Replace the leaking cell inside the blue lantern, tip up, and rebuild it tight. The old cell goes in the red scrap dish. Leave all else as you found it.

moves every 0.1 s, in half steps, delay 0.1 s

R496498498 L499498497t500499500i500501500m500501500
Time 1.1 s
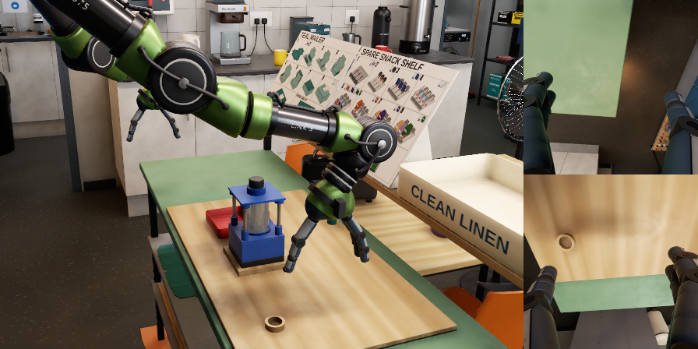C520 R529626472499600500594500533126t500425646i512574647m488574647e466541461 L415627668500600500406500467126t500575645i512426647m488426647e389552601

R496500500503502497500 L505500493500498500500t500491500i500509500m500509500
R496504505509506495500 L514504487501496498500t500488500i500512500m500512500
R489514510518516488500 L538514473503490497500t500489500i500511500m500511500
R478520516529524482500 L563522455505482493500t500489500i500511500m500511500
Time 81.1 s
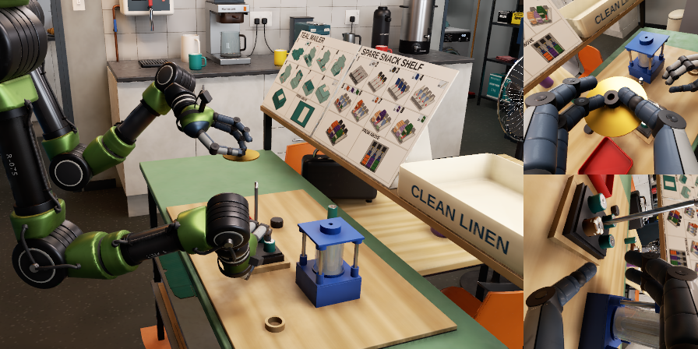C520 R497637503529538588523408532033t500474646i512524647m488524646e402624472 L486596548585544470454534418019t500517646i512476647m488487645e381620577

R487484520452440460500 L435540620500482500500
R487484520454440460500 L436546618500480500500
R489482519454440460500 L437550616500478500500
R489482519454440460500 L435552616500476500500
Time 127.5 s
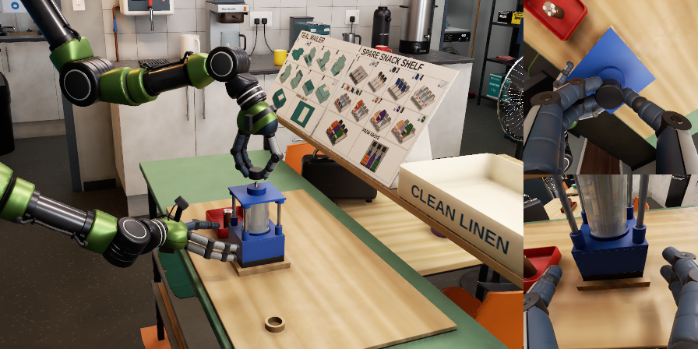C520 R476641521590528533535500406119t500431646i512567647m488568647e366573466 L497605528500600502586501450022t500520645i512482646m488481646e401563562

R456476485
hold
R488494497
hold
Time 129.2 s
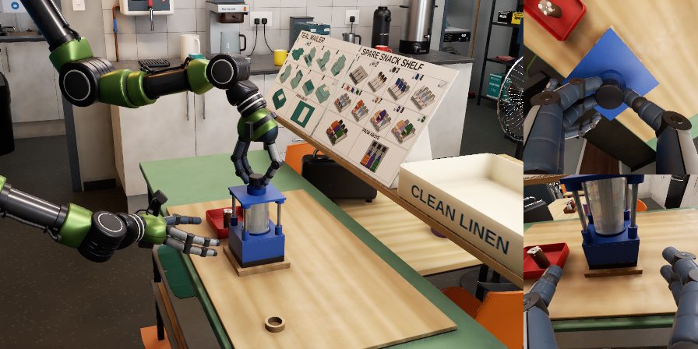C520 R468637518590528533535500406119t500431646i512567647m488568647e357569464 L497608529500600502587501450022t500520645i512482646m488480646e400563563

hold
L497498501500526500500
L497498501500556500500
L497498501500586500500
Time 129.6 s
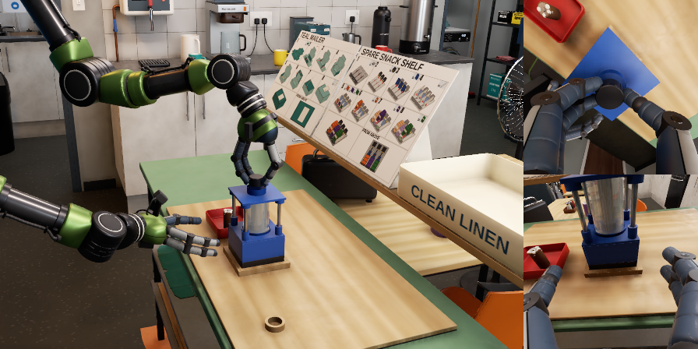C520 R468637518590528533535500406119t500431646i512567647m488568647e357569464 L497608528500600502583502444022t500520645i512482646m488481646e400563563

L497498501500606500500
L497498501500616500500
L497498501500620500500
L497498503498622499500
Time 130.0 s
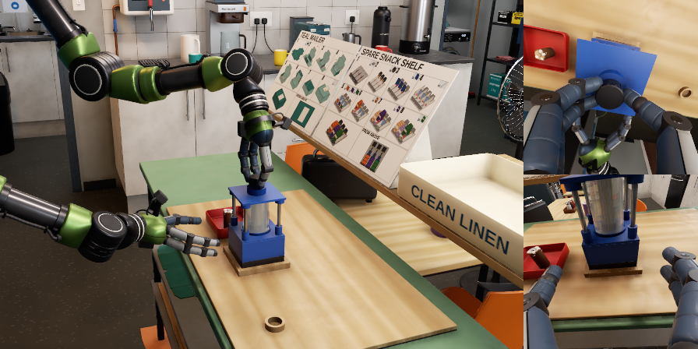C520 R468637518590528533535500406119t500431646i512567647m488568647e357569464 L497608528501600503536503407022t500520645i512482646m488481646e406560564

L497498503497622501500
L497498503499624502500
L498498504499622502500
L498498504499622502500
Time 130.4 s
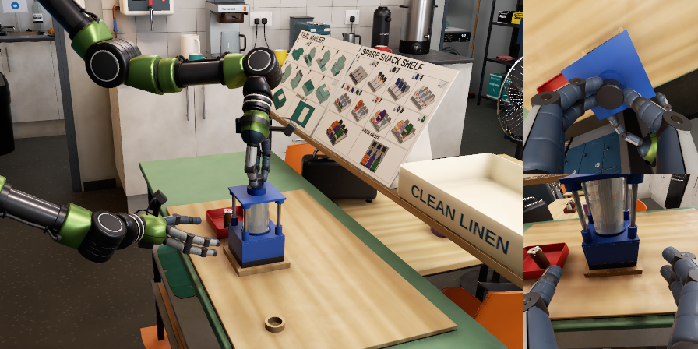C520 R468637518590528533535500406119t500431646i512567647m488568647e357569464 L497608528503600502466503406022t500520645i512482646m488481646e416552564

L497498503499616502500
L495498502501584503500
hold
hold
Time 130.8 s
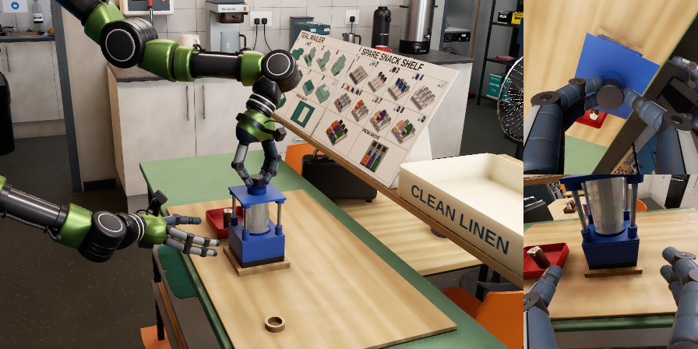C520 R468637518590528533535500406119t500431646i512567647m488568647e357569464 L497608528502600500419502442022t500520645i512483646m488481646e426541560

hold
hold
hold
L498496504499498502500t500493498i500504499m500507498
L498494504498490504500t500501500i500501500m500501500
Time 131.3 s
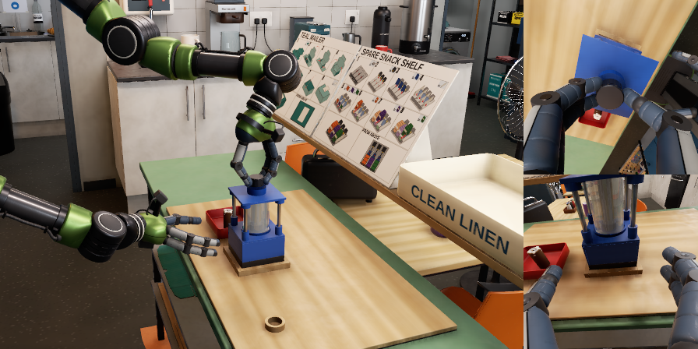C520 R468637518590528533535500406119t500431646i512567647m488568647e357569464 L497608528502600500417502445022t500520645i512483646m488481646e427539559

L498494504498468504500t500501500i500498500m500499500
L497494501499442502500t500502500i500497500m500497500
L497496501500414500500t500502500i500496500m500496500
L496498500500394500500t500502500i500496500
